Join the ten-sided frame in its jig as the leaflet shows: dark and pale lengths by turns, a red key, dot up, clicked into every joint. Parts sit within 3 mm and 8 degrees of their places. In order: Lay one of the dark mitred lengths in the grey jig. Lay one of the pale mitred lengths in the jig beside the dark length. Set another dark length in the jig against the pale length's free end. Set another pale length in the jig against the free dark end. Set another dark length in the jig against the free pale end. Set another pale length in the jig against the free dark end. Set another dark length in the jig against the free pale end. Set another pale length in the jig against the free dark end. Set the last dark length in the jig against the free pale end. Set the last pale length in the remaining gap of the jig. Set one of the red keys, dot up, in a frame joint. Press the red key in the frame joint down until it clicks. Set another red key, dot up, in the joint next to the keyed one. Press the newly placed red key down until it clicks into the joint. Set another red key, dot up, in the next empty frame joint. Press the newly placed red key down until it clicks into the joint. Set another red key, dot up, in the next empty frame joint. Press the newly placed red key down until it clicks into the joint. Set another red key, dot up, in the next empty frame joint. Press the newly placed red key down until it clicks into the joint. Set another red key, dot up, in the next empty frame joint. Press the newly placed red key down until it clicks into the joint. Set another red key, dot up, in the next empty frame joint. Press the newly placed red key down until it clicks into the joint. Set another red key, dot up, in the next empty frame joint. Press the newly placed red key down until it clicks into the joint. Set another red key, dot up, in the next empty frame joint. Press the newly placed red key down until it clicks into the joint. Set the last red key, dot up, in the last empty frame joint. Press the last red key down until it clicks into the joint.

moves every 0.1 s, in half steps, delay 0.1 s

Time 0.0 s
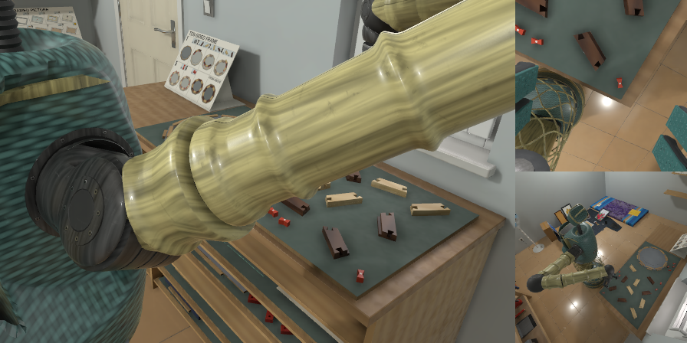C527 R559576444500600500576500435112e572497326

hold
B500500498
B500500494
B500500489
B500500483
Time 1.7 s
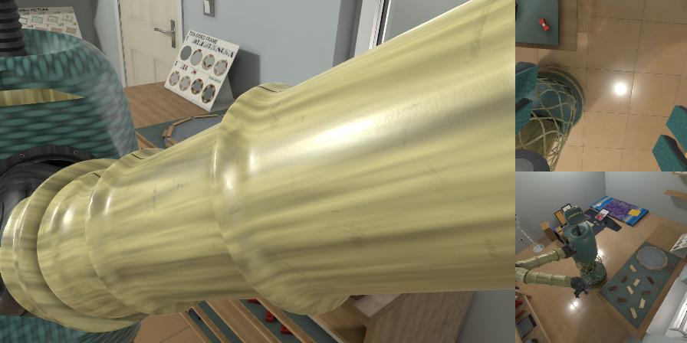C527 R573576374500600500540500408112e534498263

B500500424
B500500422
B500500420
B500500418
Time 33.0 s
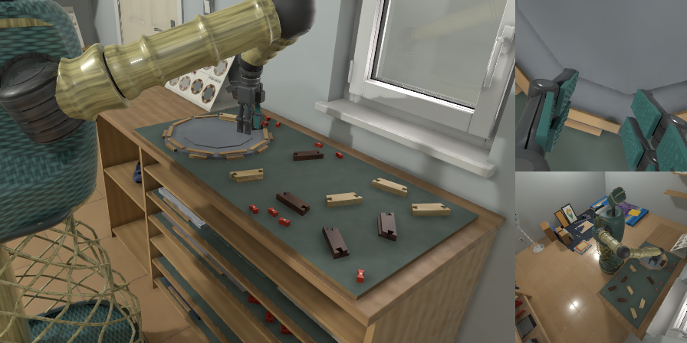C527 R503633584500600500550500587054e522525474

R536500400498510501500e512490404
R536498400498512501500e508492401
R534500400498512501500e506498402
R532500401500512500500e502500401
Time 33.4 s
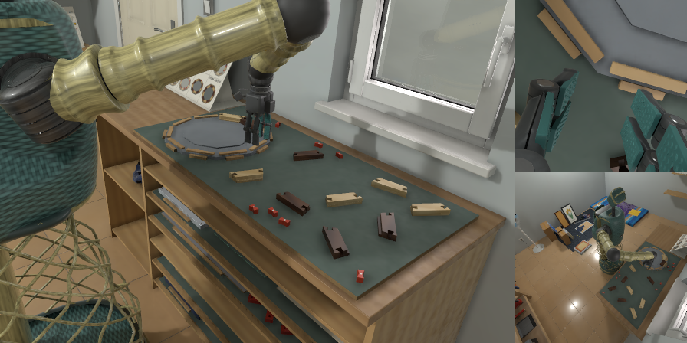C527 R510633562500600500557500582054e524523452

R534500400500512500500e497500399
R534498400498510501500e493502400
R536500400497510499500e491508399
R534500400497512499500e487510400
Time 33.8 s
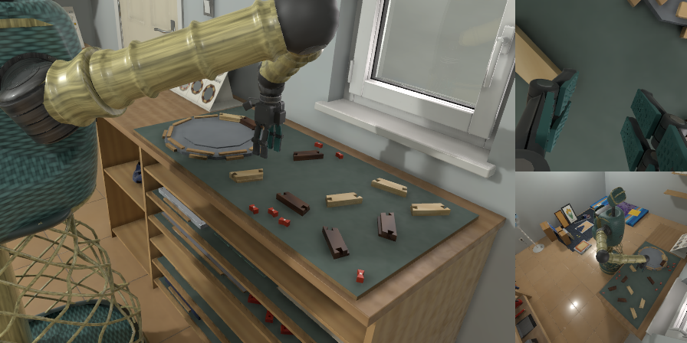C527 R518633540500600501564500577054e523524428

R534500400498512501500e483514395
R534500400498512501500e479516397
R536498400498512501500e475520396
R534500400498512501500e470522400
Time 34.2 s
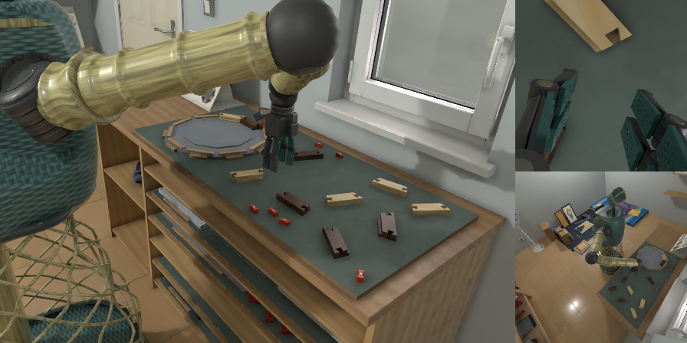C527 R525633518500600500571500571054e518528405

R531502405499512498500e467526405
R530504412499510498500e468532412
R524512432498510501500
R516522456498510501500
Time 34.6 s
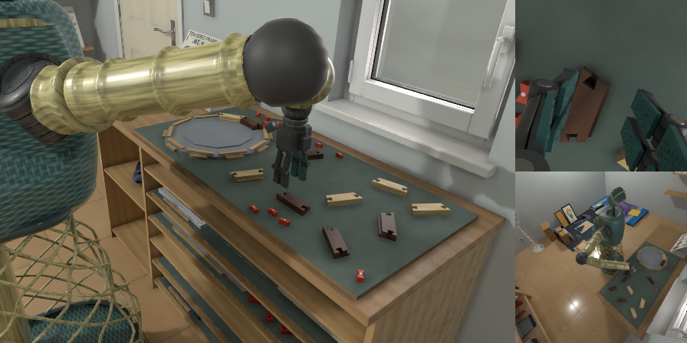C527 R532634498500600501576500565054e511534386

R507520478497506499500
R502510493
hold
hold
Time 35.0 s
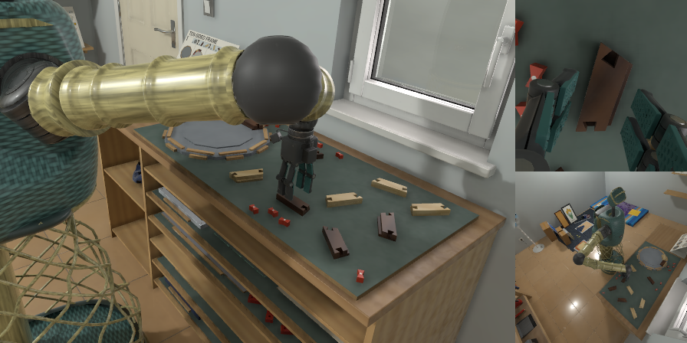C527 R534637494500600500579500562054e511536384

hold
hold
R500498504
R498498507
hold
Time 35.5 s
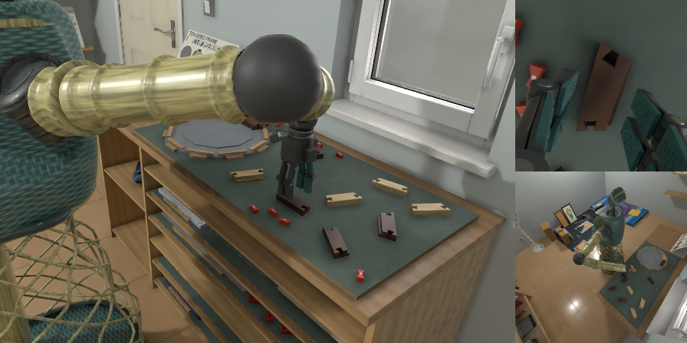C527 R534637494500600500579500562054e511535385

hold
hold
R501514497
R501528497
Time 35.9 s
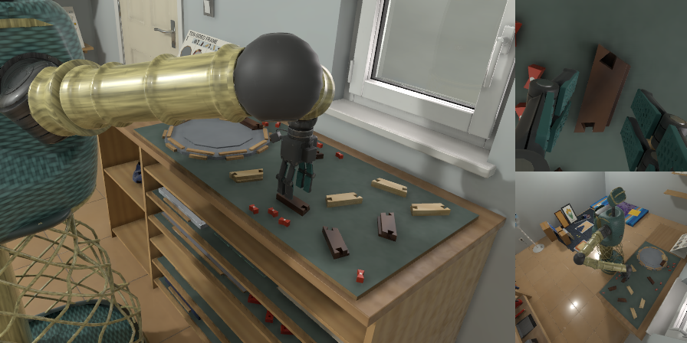C527 R534637495500600500579500562054e511536385

R501532497
R499528498
R498518501
hold
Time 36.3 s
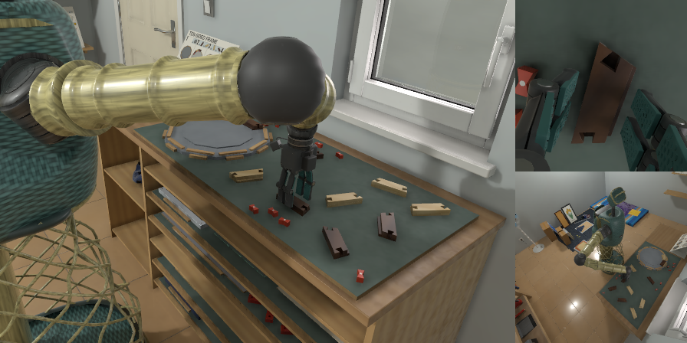C527 R534644494500600500579500562054e512537387

hold
R500498500500500500460
R500498500500500500460
R498500501500500500460e500508496
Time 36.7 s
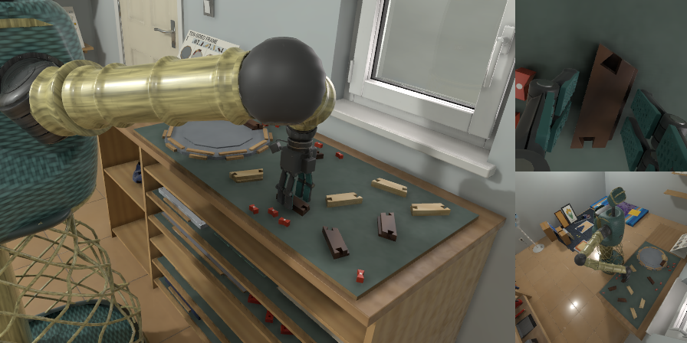C527 R534644494500600500579500562040e512537387

R498500501500500500466
hold
hold
hold
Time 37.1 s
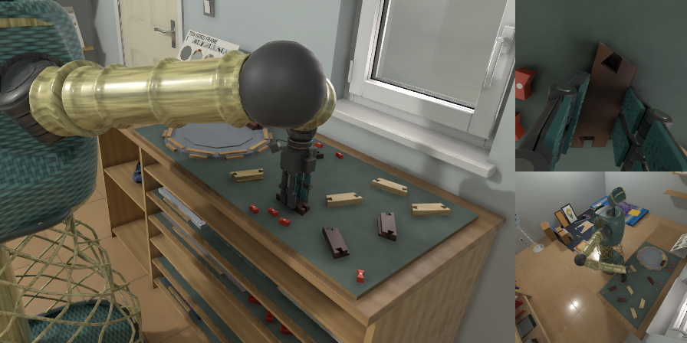C527 R534644494500600500579500562033e513538386

hold
hold
R499500498
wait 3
R499488498
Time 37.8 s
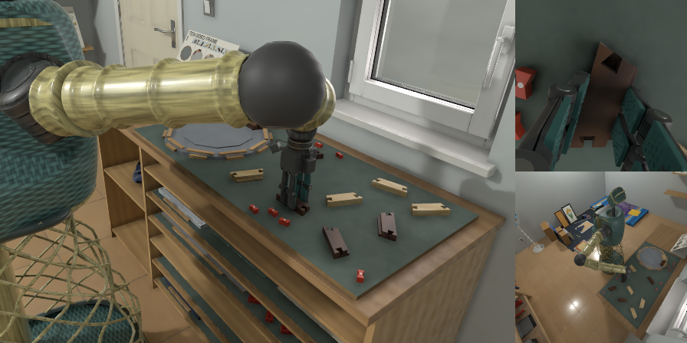C527 R534644494500600500579500562033e512538386

R497474503500502500500
R492456514500514500500
R485444529500526500500
R472450557500530500500e511466543
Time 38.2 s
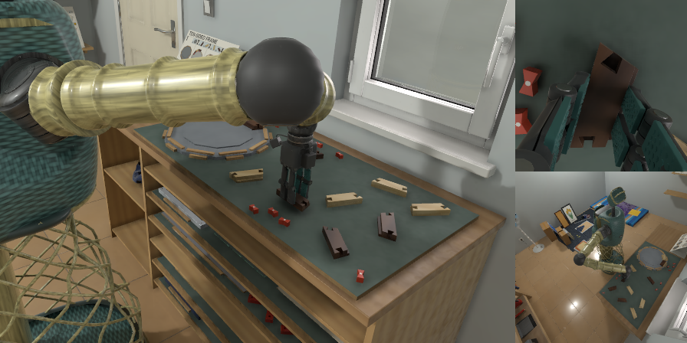C527 R533637495500600500583500556033e511534386

R459466581500530500500e523460575
R454484594500530500500e529462591
R452494596500532500500e528464600
R450498597500532500500e526468606
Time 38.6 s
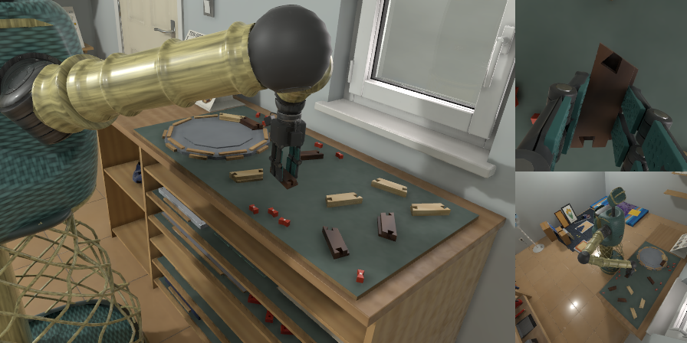C527 R524631513500600499594500535033e517525405

R450500597503532501500e522472605
R450500597503532501500e517474605
R450500597502530499500e512476608
R451498599502530499500e507478611
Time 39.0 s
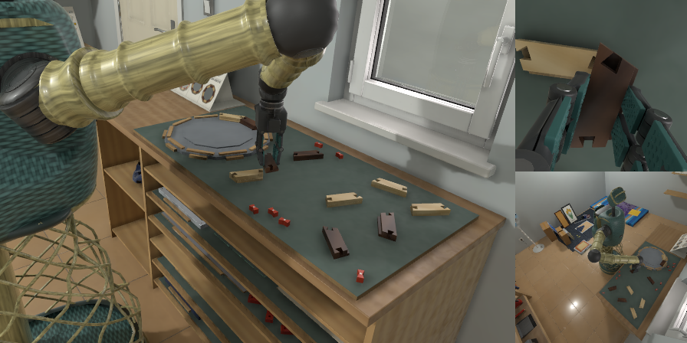C527 R514631533500600499599500512033e521519430

R451498599500530500500e503482612
R450500597501532502500e499484607
R452500596503532501500e494486605
R452498594502530499500e489488604
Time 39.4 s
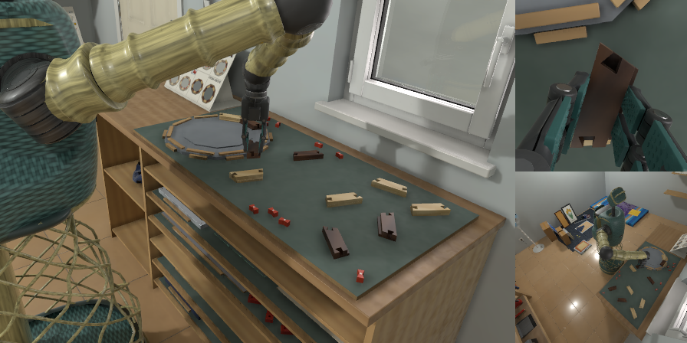C527 R503631555500600499599500488033e521515454

R452498594502530499500e483490604
R450498597502532499500e479492604
R452498596500532500500e475494601
R452500596500530500500e473496600
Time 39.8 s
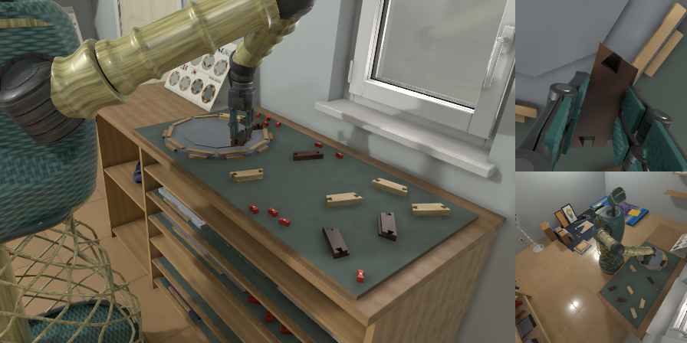C527 R492631576500600499594500465033e516513478

R452500594502530499500e469498596
R452500594502532499500e464498594
R452498594502532499500e462502593
R450498597502530499500e458504590
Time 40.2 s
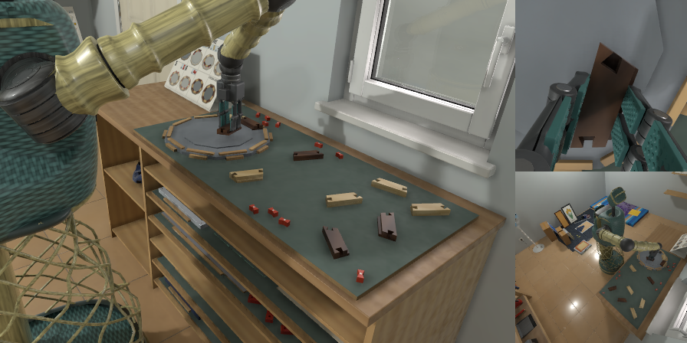C527 R483631594500600499584500446033e511513494

R452498596502530499500e454506589
R452500594502532499500e453510586
R452500594503532501500e450512584
R452500594503530501500e447514581
